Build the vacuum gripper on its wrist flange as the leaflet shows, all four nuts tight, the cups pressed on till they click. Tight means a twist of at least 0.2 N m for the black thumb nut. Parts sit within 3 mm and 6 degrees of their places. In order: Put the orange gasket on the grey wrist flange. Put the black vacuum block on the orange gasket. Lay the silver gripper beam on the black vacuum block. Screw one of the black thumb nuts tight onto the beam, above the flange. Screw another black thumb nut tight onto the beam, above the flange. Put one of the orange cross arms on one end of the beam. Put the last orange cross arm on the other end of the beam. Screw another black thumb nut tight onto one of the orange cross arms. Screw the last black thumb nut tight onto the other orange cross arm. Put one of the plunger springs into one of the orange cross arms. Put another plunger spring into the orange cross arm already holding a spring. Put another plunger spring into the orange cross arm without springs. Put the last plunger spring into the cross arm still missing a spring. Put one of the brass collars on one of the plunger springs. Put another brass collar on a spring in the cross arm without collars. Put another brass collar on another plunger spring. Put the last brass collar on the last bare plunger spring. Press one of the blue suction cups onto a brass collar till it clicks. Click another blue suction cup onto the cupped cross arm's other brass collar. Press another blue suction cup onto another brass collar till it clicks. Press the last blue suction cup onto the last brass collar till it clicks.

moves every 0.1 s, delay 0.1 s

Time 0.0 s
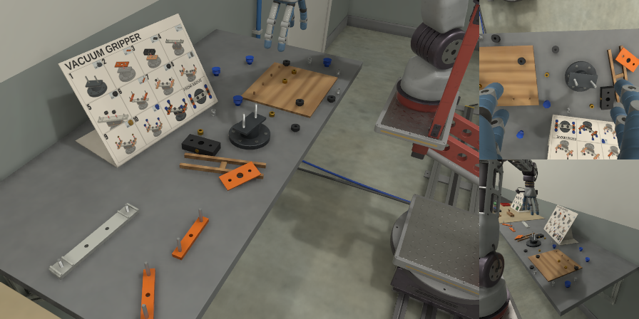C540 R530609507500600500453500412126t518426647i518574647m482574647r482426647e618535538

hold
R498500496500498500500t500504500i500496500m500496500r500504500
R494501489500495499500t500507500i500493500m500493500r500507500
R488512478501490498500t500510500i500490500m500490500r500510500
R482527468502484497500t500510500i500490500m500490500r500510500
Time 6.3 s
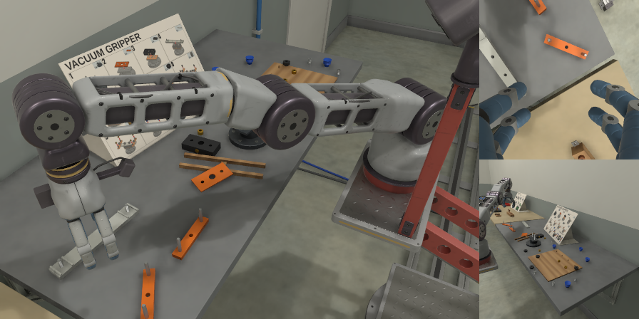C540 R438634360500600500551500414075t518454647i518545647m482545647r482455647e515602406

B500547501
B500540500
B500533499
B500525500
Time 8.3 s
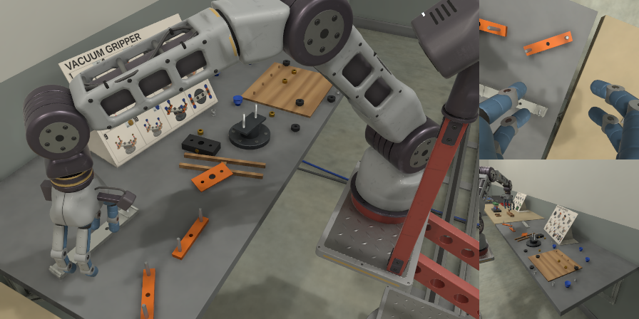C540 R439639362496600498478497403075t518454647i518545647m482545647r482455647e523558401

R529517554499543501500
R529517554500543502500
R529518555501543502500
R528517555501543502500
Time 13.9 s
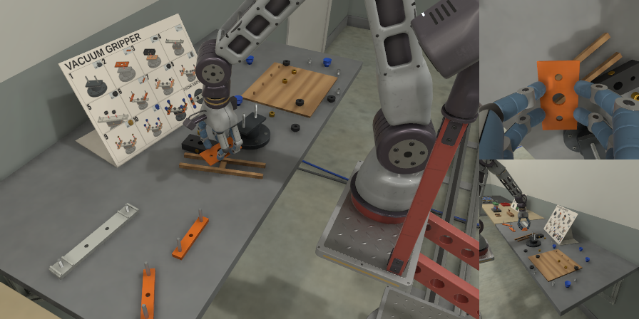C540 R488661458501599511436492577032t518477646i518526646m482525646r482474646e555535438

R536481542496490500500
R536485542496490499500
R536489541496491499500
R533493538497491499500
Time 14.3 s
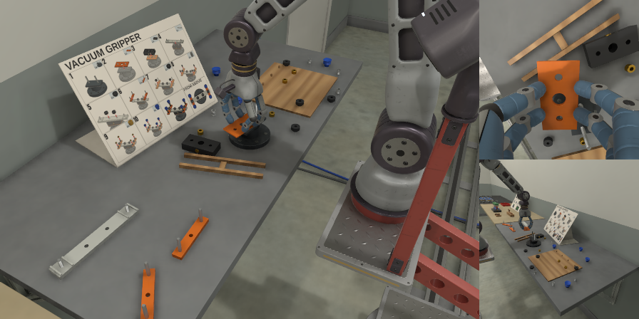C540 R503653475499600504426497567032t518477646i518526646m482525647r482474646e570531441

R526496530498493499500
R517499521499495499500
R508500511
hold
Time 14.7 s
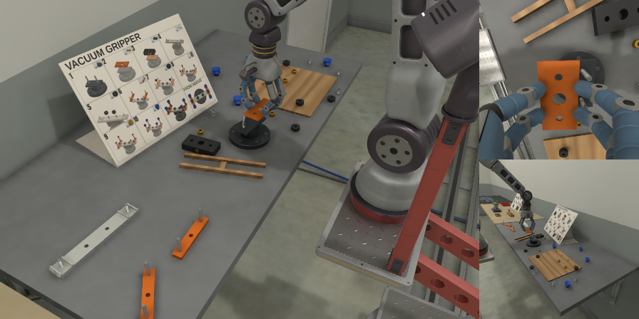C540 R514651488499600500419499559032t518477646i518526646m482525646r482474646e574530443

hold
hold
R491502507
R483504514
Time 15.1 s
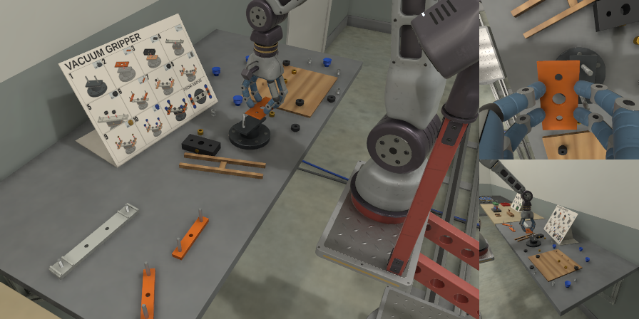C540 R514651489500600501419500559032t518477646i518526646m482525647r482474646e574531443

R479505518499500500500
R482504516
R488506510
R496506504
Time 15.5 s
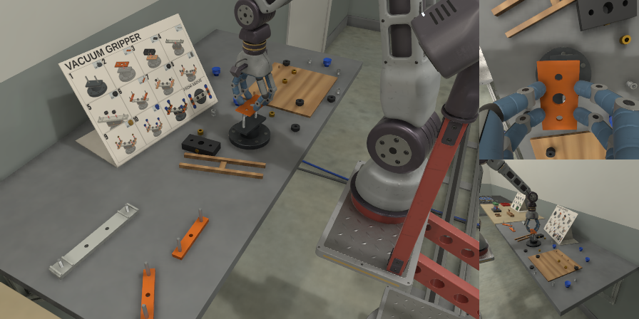C540 R508652494500600500419500558032t518477646i518526646m482525647r482474646e566533449

R499505501
R500504500
R500504499
R501505499
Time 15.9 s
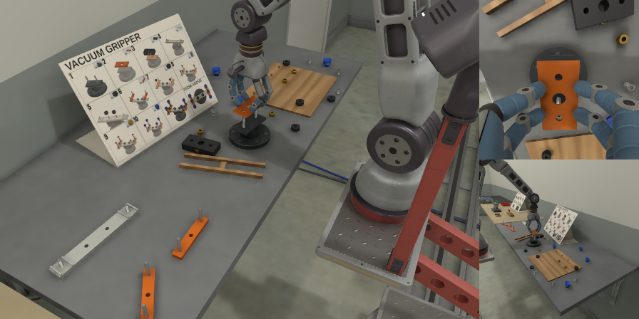C540 R506655496500600500419500558032t518477646i518526646m482525647r482474646e564534451

R500507500
R500509500
R500513500
R500517500
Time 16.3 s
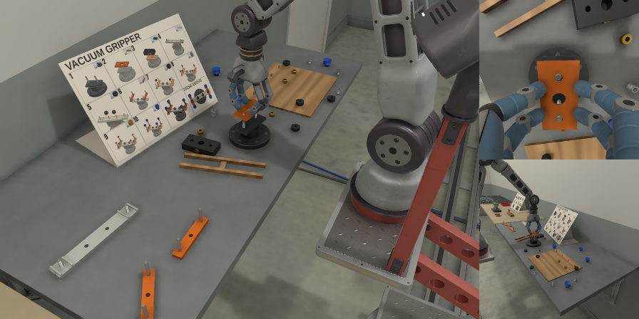C540 R506658496500600500419500559032t518477646i518526646m482525647r482474646e563534452

R500520500
R500519500
R500513500
R500507500
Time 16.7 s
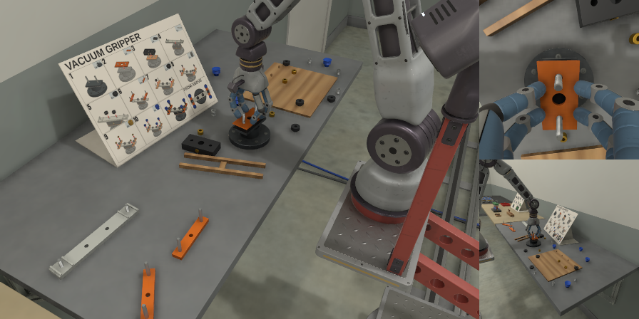C540 R506665496500600500419500559032t518477646i518526646m482525647r482474646e559536455

R500503500
hold
hold
Ri500484495m500484495r500516495
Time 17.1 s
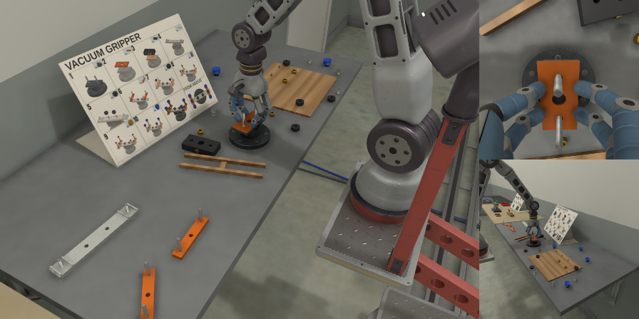C540 R506667496500600500419500559032t518477646i518526646m482525647r482474646e558536456

R500500500500499500500t500496502i500497501m500497501r500503501
Rt500471504i500525504m500525504r500475504
R500500500500501500500t500454501i500541501m500542501r500459501
R500500500t500454498i500547498m500548498r500452498
R500496500500500500500t500475496i500529495m500529495r500470495
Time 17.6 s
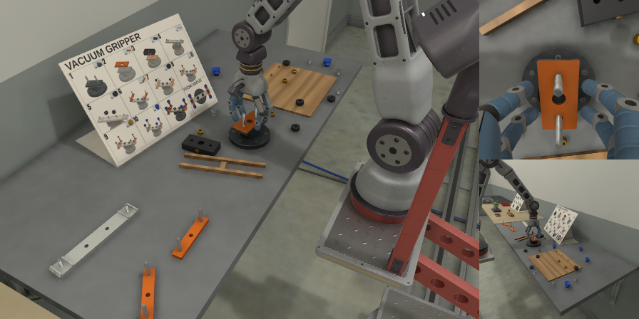C540 R506667496500600500419500558058t518462650i518535650m482535650r482465650e558536456

R496489499500499500500i500512497m500512497r500488497
R489482496500498500500
R475477491500496500500
R463477486500493500500
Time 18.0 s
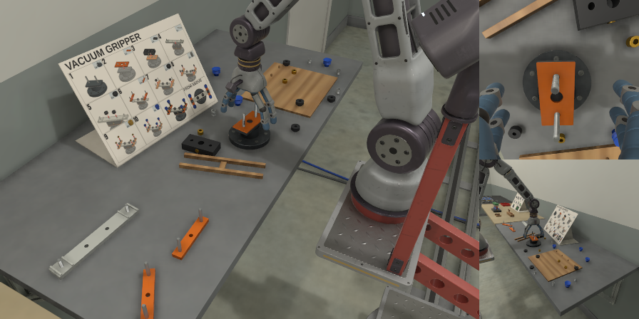C540 R504664496500600500419500558126t518427647i518572647m482572647r482427646e559536454

R453486482500492500500
R450498481500491500500
R452514483500492500500
R459523485500493500500
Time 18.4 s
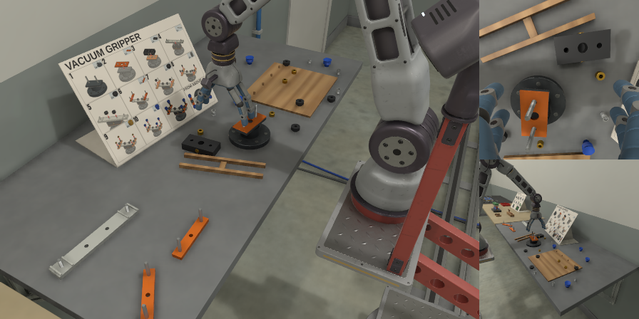C540 R485657488500600500412500548126t518427646i518572647m482573647r482427647e552538452

R470523489499494500500
R480515492499496501500
R490508496500498501500
hold
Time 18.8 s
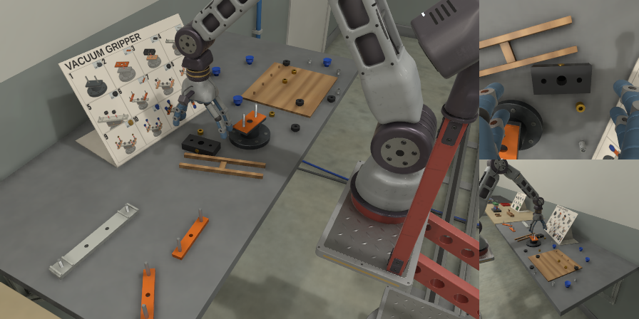C540 R472665483501600500409501540126t518427647i518572647m482573647r482427647e539544454

hold
R500509500t500502500i500498500m500498500r500502500
R500519500t500505500i500495500m500495500r500505500
R500523500t500505500i500495500r500505500
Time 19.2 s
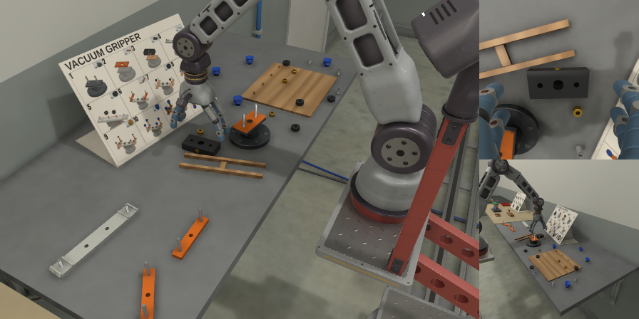C540 R471667483500600500408500540126t518427647i518572647m482572647r482428647e538544454

R501521500t500504500i500495500m500496500r500505500
R500519499t500503500i500495500m500496500r500505500
R500516499t500503500i500495500m500496500r500505500
R500511500t500503500i500496500m500496500r500504500
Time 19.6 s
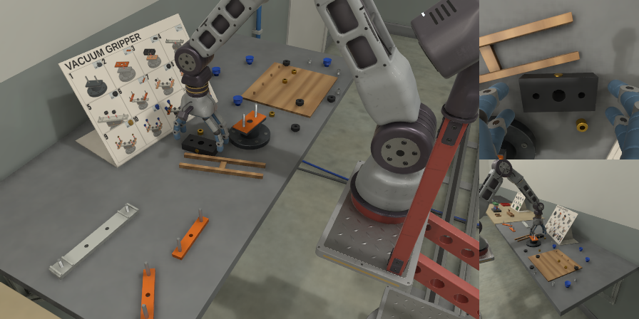C540 R471676482500600500408500540116t518433647i518565647m482566647r482435647e533548456

R500507500t500503500i500496500m500496500r500504500
R500503500t500503500i500496500m500496500r500504500
R500501500t500503500i500496500m500496500r500504500
Rt500503500i500496500m500496500r500504500
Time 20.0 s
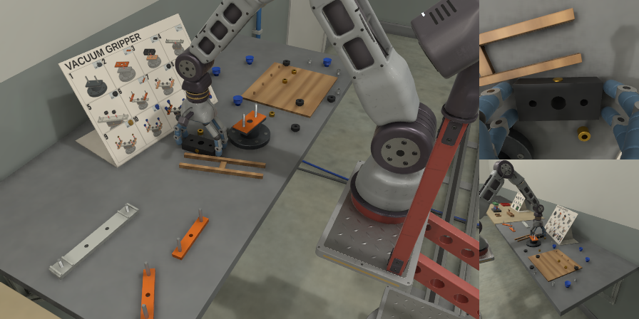C540 R471680482500600500408500540106t518437647i518560647m482561647r482440647e532549457

Rt500504500i500496500m500496500r500505500
Ri500495500m500496500
Rt500504500i500501500m500496500r500499500
R500498500i500501500m500501500r500499500
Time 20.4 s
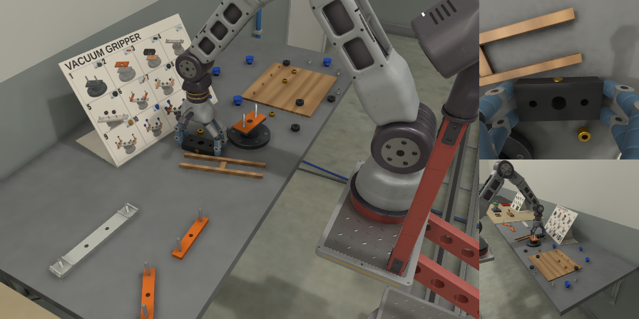C540 R471680482500600500408500540098t518442647i518556647m482557647r482443647e532549457

R500496500t500502500i500495500m500496500r500505500
R500492500t500509501i500483501m500485501r500517501
R500488500t500516501i500473500m500473500r500527500
R500483500t500519500i500470499m500471499r500530499
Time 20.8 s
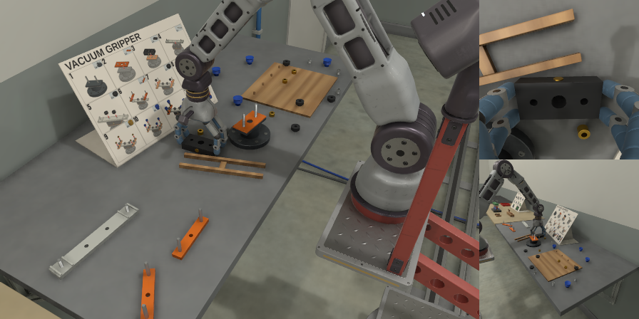C540 R471678482500600500408500540096t518443647i518556647m482556647r482444646e532549456

R500480500
R500480500i500472499
R500484500
R500491500
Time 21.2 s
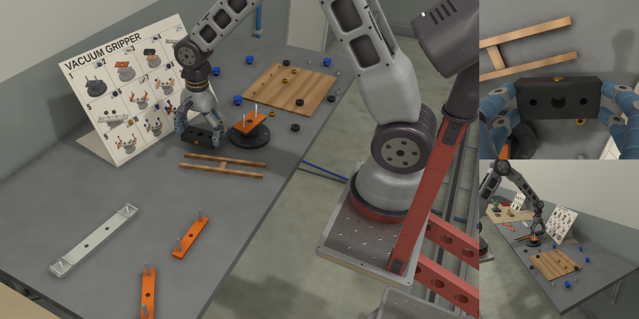C540 R471671482500600500408500540094t518444647i518554647m482554647r482444647e536546455

hold
hold
R501489501
R504477502500497500500
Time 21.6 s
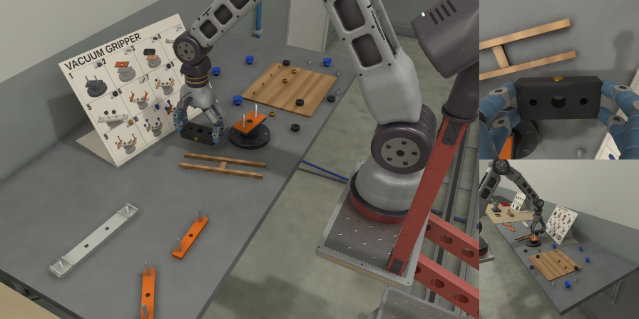C540 R471668482500600500408500540094t518444647i518554647m482554647r482444647e538545454

R511470505500482500500
R517469508500465500500
R524471510500453500500
R529476511500449499500
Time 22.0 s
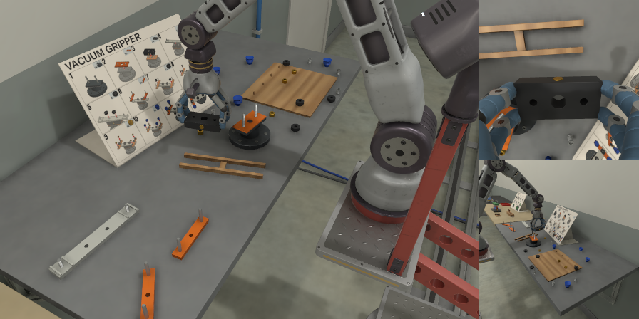C540 R475657484500600500401500515094t518444647i518554647m482554647r482444647e546540452

R532483514500447499500
R533488514500448499500
R530494513500455500500
R525498510500465500500
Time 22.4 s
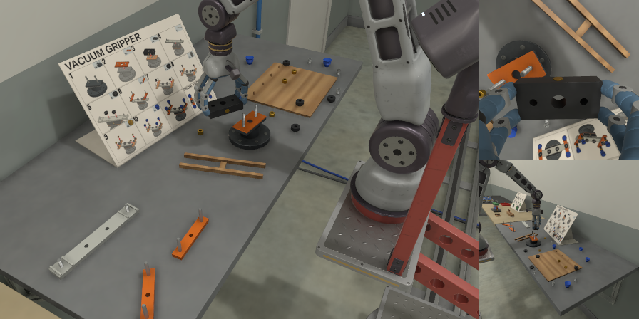C540 R488650490500600500418500443094t518445647i518554647m482554647r482444647e557535450

R514500506500480499500
R505499502
hold
R500499500500500500500
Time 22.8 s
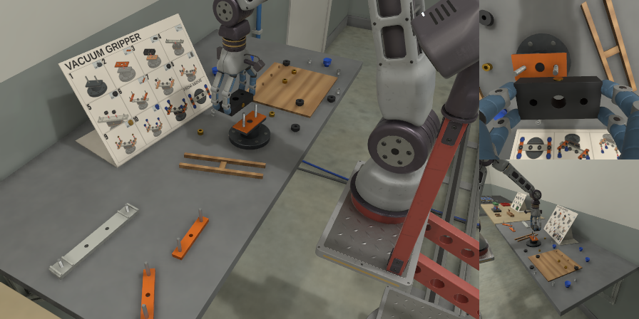C540 R495649493500600500441500419094t518445647i518554647m482554647r482444647e561534450

hold
hold
R509502503
R519503506
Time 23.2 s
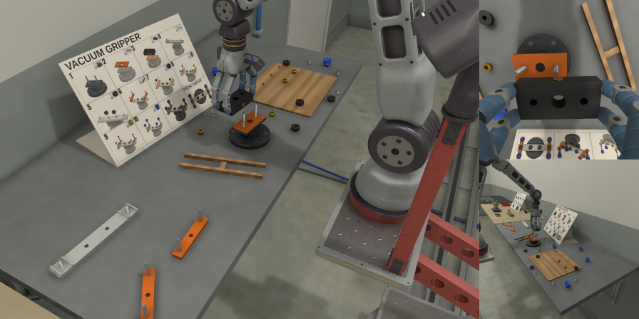C540 R495649493500600500441500419094t518445647i518554647m482554647r482444647e561534450

R524503507
R522504507
R514505504
R505506502
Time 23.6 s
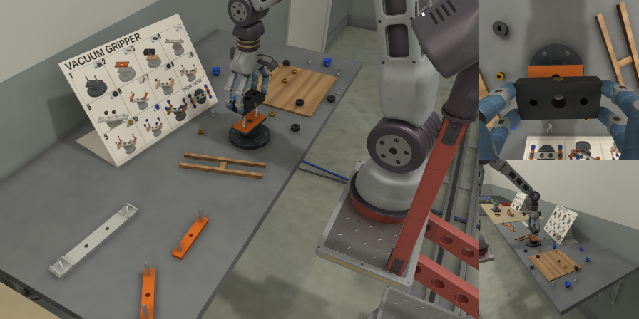C540 R504651496500600499441500419094t518445647i518554647m482554647r482444647e565533450

R501505500
R500504500
R500503500
R499505500
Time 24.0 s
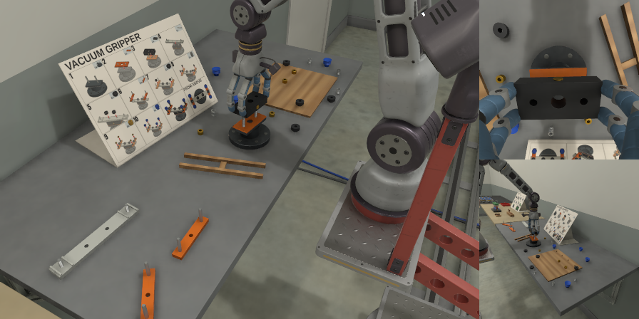C540 R505653496500600500441500419094t518445647i518554647m482554647r482444647e565533450

R500506500
R500509500
R500512500
R500515500
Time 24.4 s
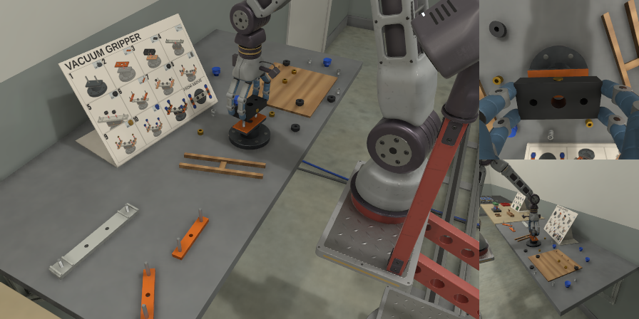C540 R505657496500600500441500419094t518444647i518554647m482554647r482444647e563534452

R500516500
R500516500
R500512500
R500507500
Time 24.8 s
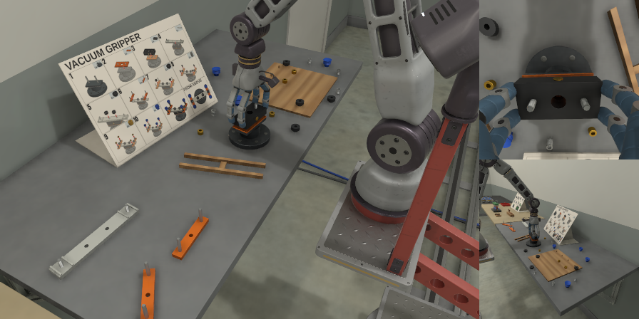C540 R505663496500600499441500419094t518444647i518554647m482554647r482444647e560536454

hold
hold
hold
R500500500500499500500t500509501i500486501m500486501r500515501
Rt500501500i500500501m500500501r500500501
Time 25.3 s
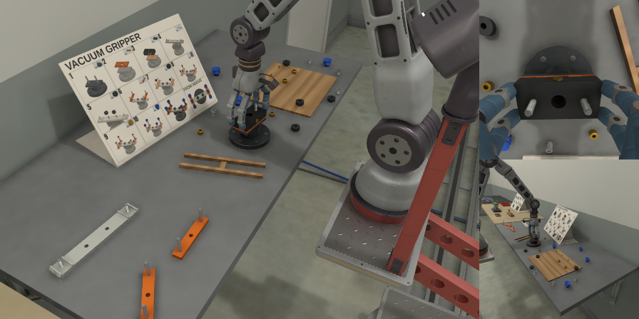C540 R505665496500600500441500419094t518444647i518554647m482554647r482444647e559536455

Rt500499500i500501500m500501500r500499500
hold
R500499500t500499500i500500499m500500499r500499500
R500496500t500499500i500501500m500501500
R499487499t500495500i500504500m500504500r500495500
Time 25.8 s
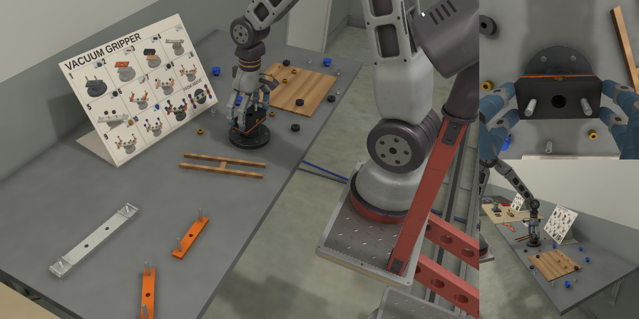C540 R505664496500600500442500419098t518442647i518557647m482557647r482442647e559536455

R496479496500501500500t500494500i500506500m500506500r500495500
R487472485500507500500t500496500i500504500r500497500
R475470473500513500500m500502500
R466476463500517500500
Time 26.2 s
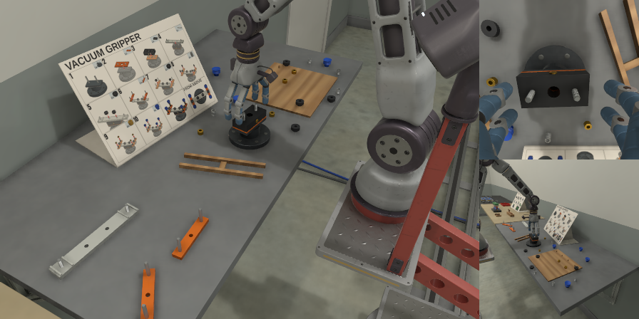C540 R504658495500600500440500420108t518437647i518561647m482561647r482438647e562534451

R460485457500519500500
R458490454499520500500
R458491454499521500500
R458492454499521500500
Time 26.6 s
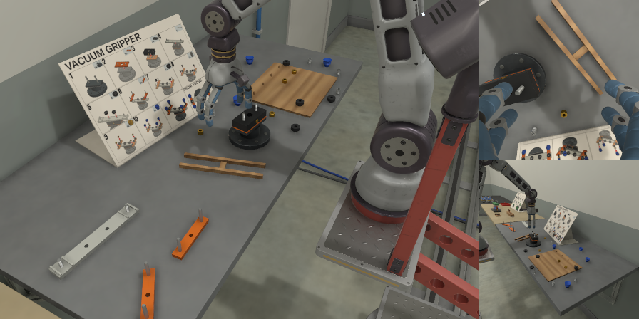C540 R489649478500600500422501438109t518437647i518562647m482562647r482438647e559534445

R458494454500521501500
R458498454500521501500
R458502454499521501500
R457506454499521501500
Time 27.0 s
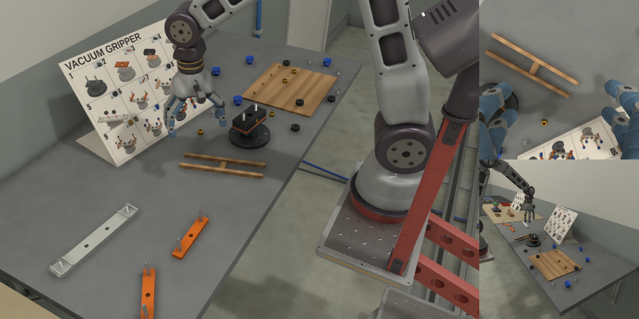C540 R470646456501600501405501468109t518437647i518562647m482562647r482438647e550537440

R458508454499521501500
R458512454499521500500
R459516455500521500500
R459520456500521501500
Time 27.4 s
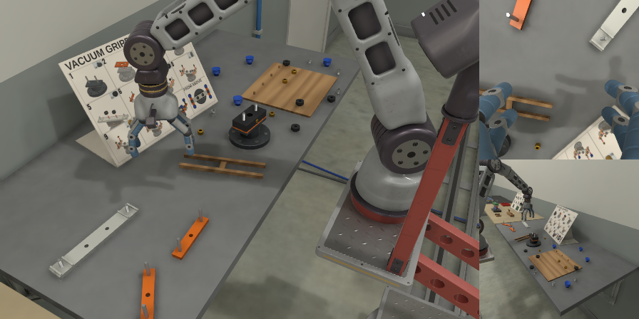C540 R454648439500600500400500494109t518437647i518562647m482562647r482438647e535543434

R460521457500521501500
R460523457499520501500
R461524457499520501500
R462523459500520501500
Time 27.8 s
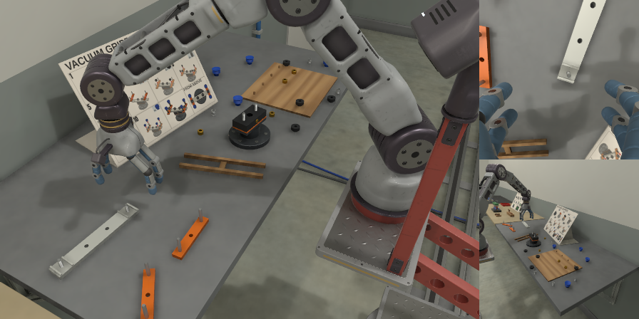C540 R435658418501600500404501529109t518437647i518562647m482562647r482438647e519555426

R465521462500519501500
R473517470499514501500
R481512480499509501500
R490506490500505500500
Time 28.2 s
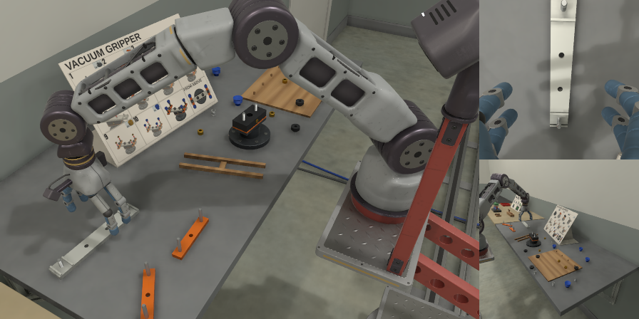C540 R422666403501600500414501551109t518437647i518562647m482562647r482438647e507569417

hold
R500499500
hold
R500500500
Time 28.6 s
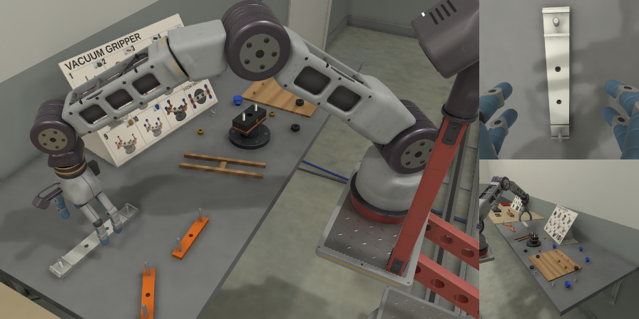C540 R418668399501600500417501556109t518437647i518562647m482562647r482438647e504572416

hold
R500501500t500505500i500497500m500497500r500503500
R500502500t500509500i500493500m500493500r500507500
R500504500t500511500i500490500m500490500r500510500
R500504500t500509500i500489500m500489500r500511500
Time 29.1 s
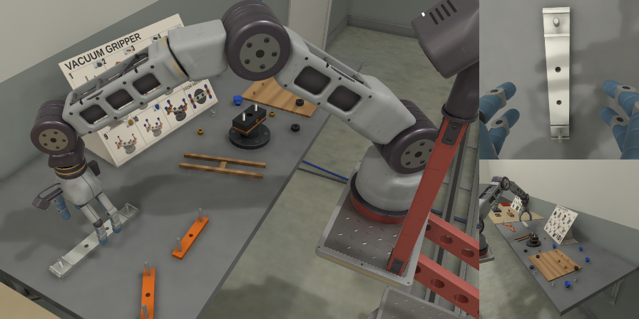C540 R418668399501600500417501556102t518441647i518559647m482559647r482440647e504572416

R500504500t500506500i500489500m500489500r500511500
R501504500t500504500i500489500m500489500r500511500
R501504500t500504500i500488500m500488500r500512500
R500503500500500501500t500506500i500488500m500488500r500512500
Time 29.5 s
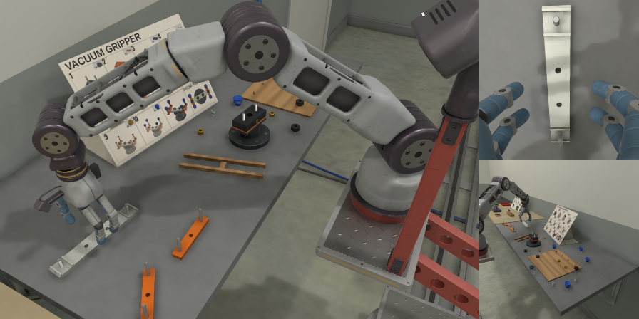C540 R418670399501600500417501556077t518451647i518545647m482545647r482455647e504573416

R500504500t500508500i500489500m500488500r500512500
R500504500t500509500i500495500m500495500r500505500
R500504500t500508500i500495500m500496500r500505500
R500504500m500498500
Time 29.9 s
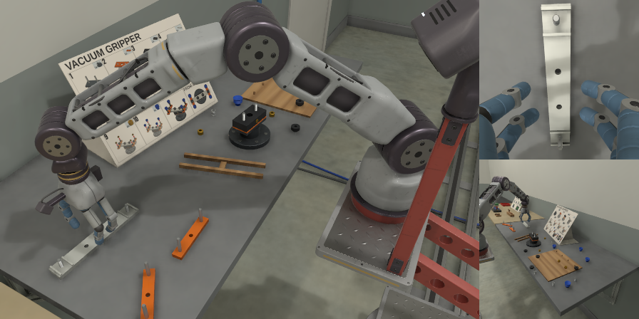C540 R418672399500600500417500556057t518461647i518534647m482534647r482466647e504573416

R500504500t500505500i500498500r500502500
R500504500t500502500
R501504500t500505499i500492499m500492499r500508499
R501504500t500502500i500499500m500499500r500501500
